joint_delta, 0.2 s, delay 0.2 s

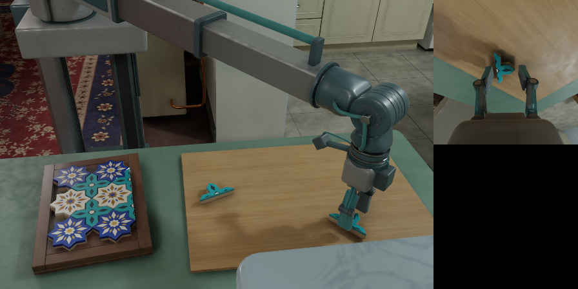R joints -39 87 250 248 0 -87 0, 796 599 39, 0 0 -100, -63 77 0, 51. Torso joints 545. Camera 1363 269 637, -80 10 -59, 13 99 0

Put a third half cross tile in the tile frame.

R500498501501500501500449
